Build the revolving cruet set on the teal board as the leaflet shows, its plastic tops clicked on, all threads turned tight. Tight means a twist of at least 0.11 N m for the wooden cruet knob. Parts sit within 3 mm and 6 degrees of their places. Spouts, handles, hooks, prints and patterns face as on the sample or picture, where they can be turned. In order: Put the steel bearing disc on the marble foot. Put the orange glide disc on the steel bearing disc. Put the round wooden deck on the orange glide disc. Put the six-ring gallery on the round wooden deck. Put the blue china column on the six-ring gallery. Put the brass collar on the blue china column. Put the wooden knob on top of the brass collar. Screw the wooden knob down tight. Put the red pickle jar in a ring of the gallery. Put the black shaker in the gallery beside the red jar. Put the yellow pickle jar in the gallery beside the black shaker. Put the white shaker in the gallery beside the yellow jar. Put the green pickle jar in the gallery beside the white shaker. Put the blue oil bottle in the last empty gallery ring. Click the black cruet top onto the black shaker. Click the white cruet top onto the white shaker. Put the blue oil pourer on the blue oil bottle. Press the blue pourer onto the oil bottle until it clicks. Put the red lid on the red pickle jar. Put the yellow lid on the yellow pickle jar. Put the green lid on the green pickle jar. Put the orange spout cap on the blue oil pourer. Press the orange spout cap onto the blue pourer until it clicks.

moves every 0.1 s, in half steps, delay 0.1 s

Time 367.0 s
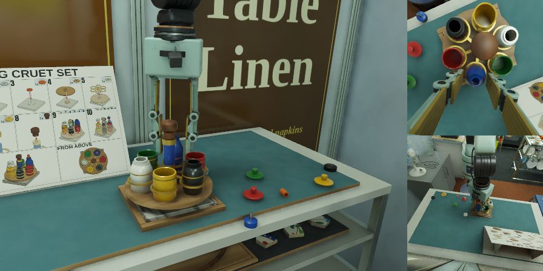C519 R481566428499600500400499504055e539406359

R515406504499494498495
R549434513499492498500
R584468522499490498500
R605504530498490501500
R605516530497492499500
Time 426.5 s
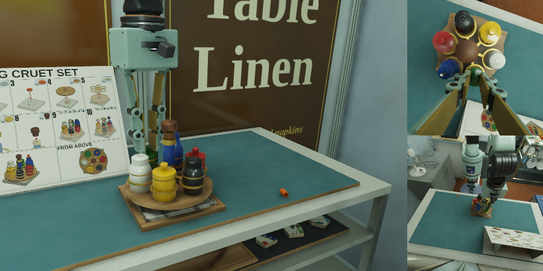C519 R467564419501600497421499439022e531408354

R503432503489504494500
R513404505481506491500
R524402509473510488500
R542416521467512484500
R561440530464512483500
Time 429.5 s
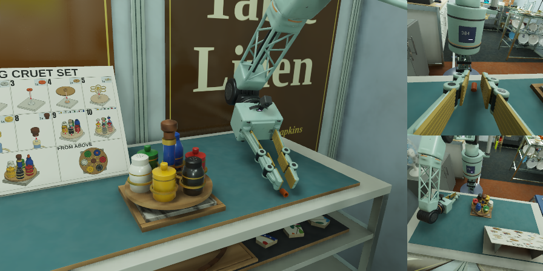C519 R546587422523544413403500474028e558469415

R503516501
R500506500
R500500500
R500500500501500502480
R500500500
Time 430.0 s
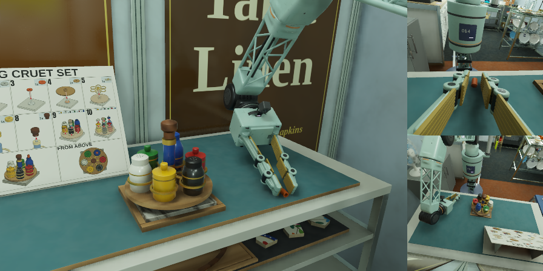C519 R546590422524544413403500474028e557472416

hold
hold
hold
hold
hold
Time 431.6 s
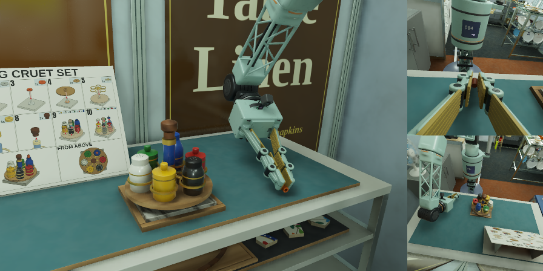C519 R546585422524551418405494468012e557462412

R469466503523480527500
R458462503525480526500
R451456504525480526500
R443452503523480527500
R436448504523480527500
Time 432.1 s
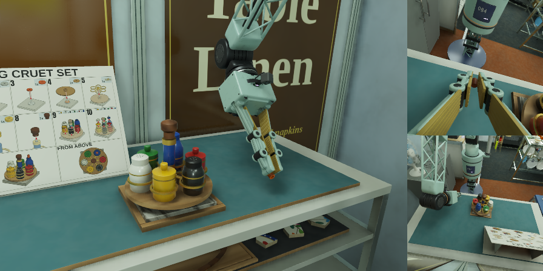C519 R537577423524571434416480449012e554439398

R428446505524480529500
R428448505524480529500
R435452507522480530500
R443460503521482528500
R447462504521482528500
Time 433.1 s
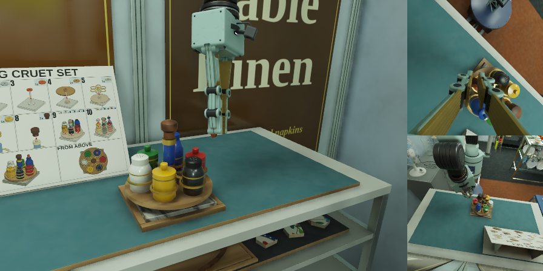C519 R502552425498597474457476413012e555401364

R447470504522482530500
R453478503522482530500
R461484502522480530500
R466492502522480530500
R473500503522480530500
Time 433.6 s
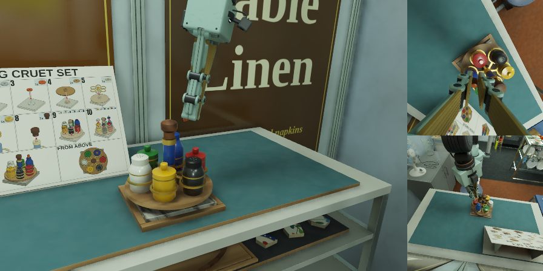C519 R490546425480597489476484404012e559393355

R481506502521480528500
R488512503518482527500
R495514502517486523500
R499516503511492515500
R502510499
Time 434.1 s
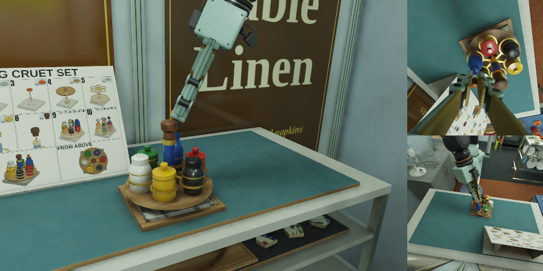C519 R485547426459591500495498400012e564389352

R502506499
hold
hold
hold
R500510500497500499500
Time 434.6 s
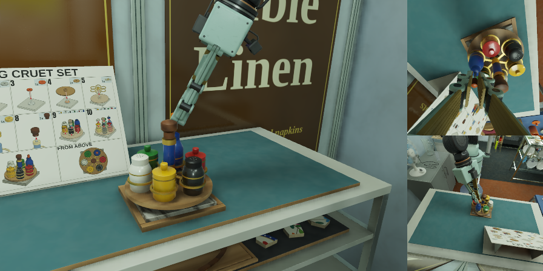C519 R486549426456590501496500400012e565389353

R500518500
R498522501497500499500
R500518500
R500518500
R500518500
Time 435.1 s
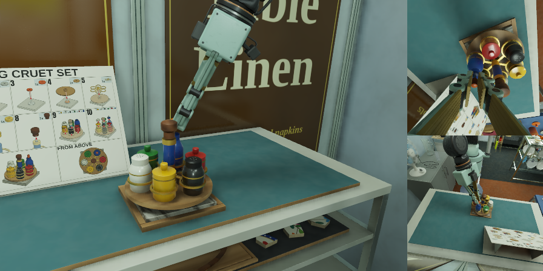C519 R485552426457590500497498400012e564391355

R498518501
R498516501
R498518501
R498522501
R497522499
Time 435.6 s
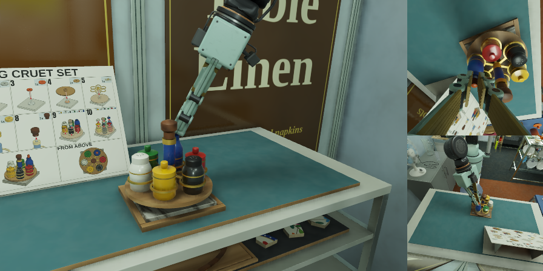C519 R485555426456590500496499400012e563393357

hold
hold
R499508494
R501500493498498496510
R501498493498498496507
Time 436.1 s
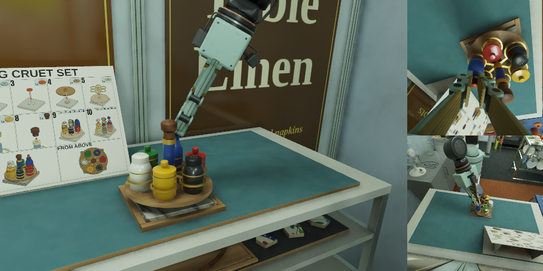C519 R485555427456590500496498400012e563393357

hold
hold
R500498500499500498500
R496494500499500487500
R491490500500500476500
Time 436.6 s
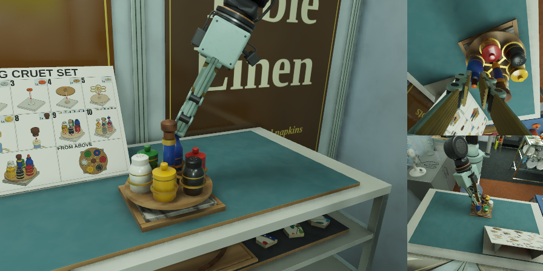C519 R485555426457590499497498400019e563393357

R485486500502500469500
R487486501501500467500
R487486501501500467500
R487486501501500467500
R487484501501500467500
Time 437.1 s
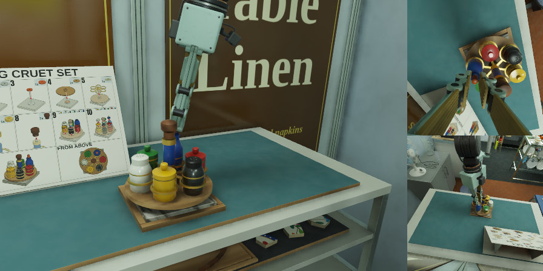C519 R483552426480598499497498400019e554394353

R489486500502500469500
R492492501501500478500
R496494502
hold
hold
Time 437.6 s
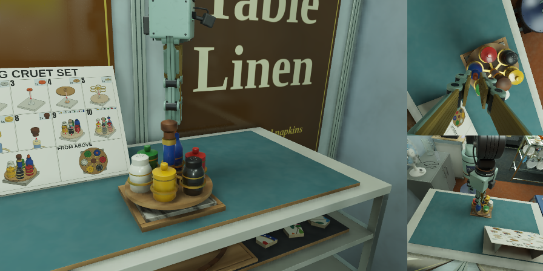C519 R481549426500600500496500400019e544398352

R499500498500500500480
hold
hold
hold
R500502500
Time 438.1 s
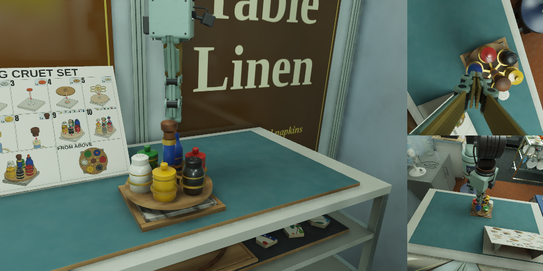C519 R481549426500600500496500400000e544398352

R500508500
R500516500
R500518500
R501516502
R500522500
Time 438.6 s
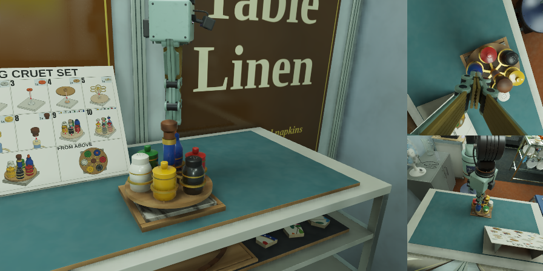C519 R481550426500600500496500400000e544399352

R500526500
R501532497
R501536497
R501536497
hold
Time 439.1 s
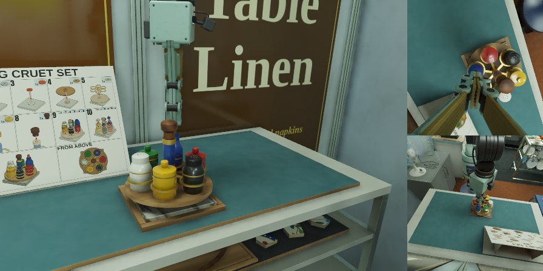C519 R481551427500600501496501400000e543399353

hold
R501514493
R500496491
R500490491
R500490496500500500521
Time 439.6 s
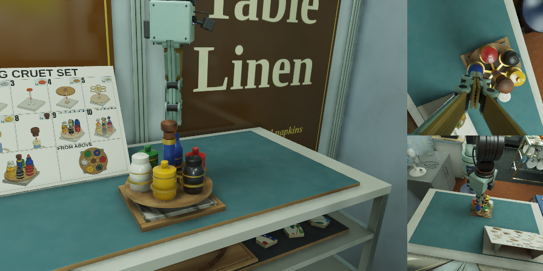C519 R481550426500600500496500400000e544399352

R500496500
hold
hold
hold
hold
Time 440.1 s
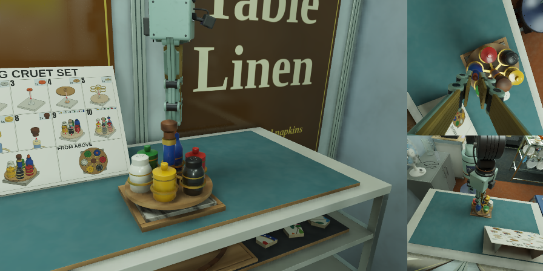C519 R481549426500600500496500400023e544398352

R500502500
R500514500
R500526500
R500526500
R500512500
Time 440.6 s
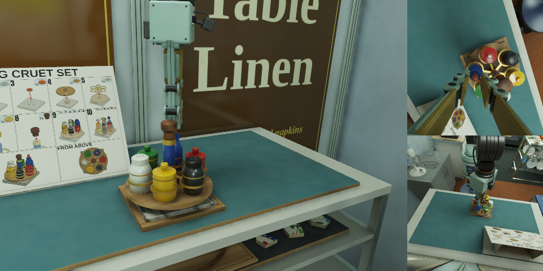C519 R481552426500600500496500400027e543399353

R500502500
R500500500500500500483
hold
hold
hold
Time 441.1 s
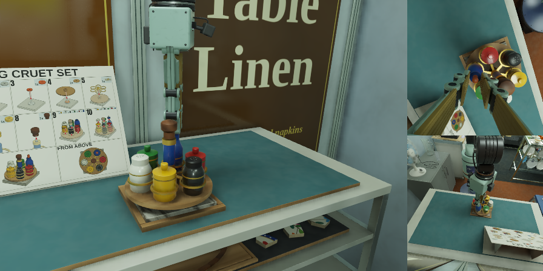C519 R481554426500600500496500400015e543400353

hold
hold
R500500500500500500497
R500494500500500500497
R500490500500500500497
R500492500500500500497
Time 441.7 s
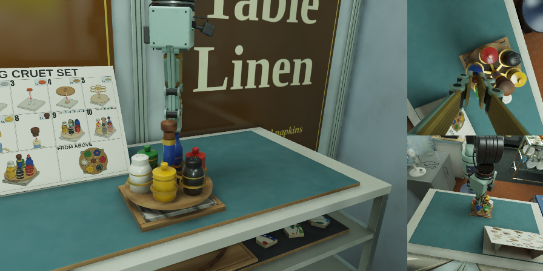C519 R481553426500600500496500400013e543400353

R500498500500500500497
R500500500500500500497
R500498500500500500497
R500498500500500500497
R498500501500500500497
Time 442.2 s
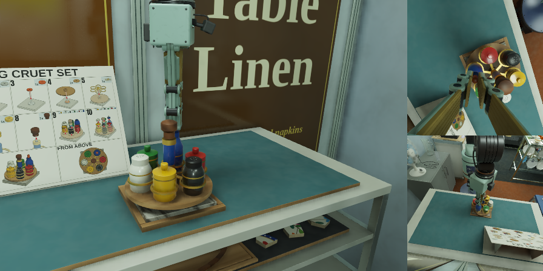C519 R481552426500600500496500400012e543399353

R498500501500500500497
R498500501500500500497
R500500500500500500497
R500500500500500500497
R500500500500500500497
R500500500500500500497
R500502500500500500497
R503506501500500500497
R503506501500500500497
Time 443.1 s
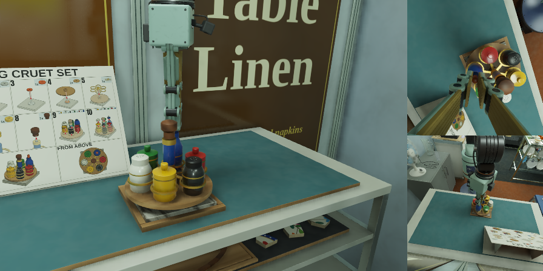C519 R481553426500600500496500400012e543400353

R503504501
R500502500500500500509
hold
hold
hold
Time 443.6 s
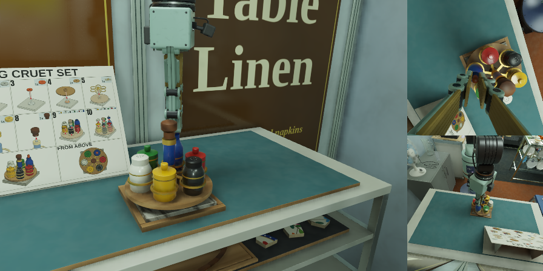C519 R481554426500600500496500400022e543400354

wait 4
R502500499
hold
hold
hold
R500474500
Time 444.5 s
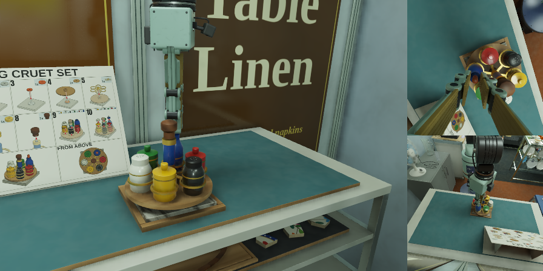C519 R481554426500600500496500400022e543400353

R500448500
R500430500
R501432497
R503426492
R511416480500500500528
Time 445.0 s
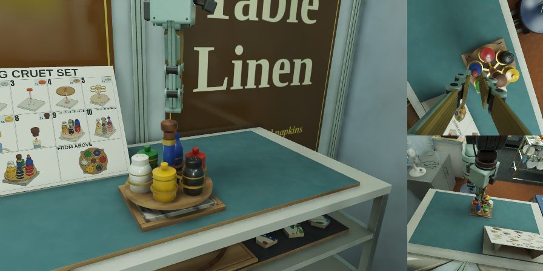C519 R481540426500600500496500400022e546395349

R518412462
R527416447
R528426444
R524440455
R514466472
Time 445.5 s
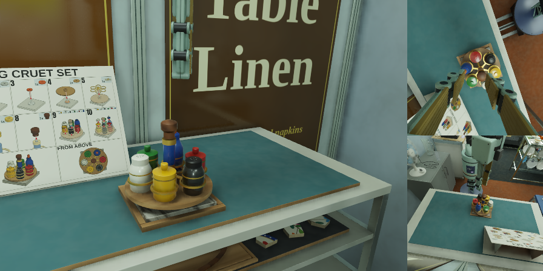C519 R487519415499600502496502400050e556383336

hold
hold
hold
hold
hold
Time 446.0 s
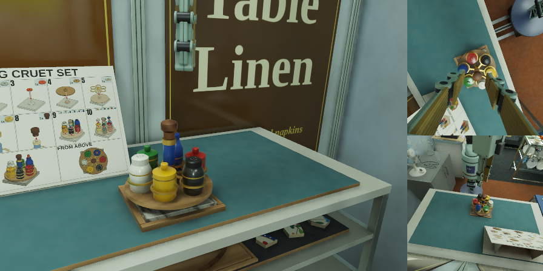C519 R488516413500600500496500400050e559381332

hold
hold
hold
hold
hold
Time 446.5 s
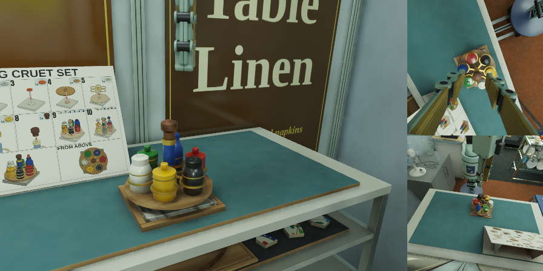C519 R488516413500600500496500400050e559381333

hold
hold
hold
hold
hold
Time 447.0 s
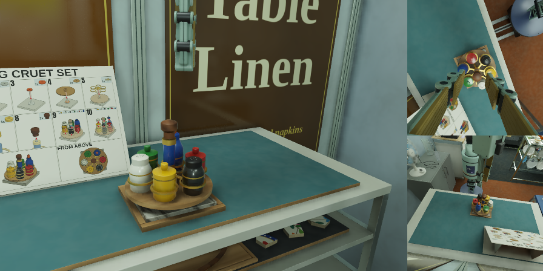C519 R488516413500600500496500400050e559381333

done
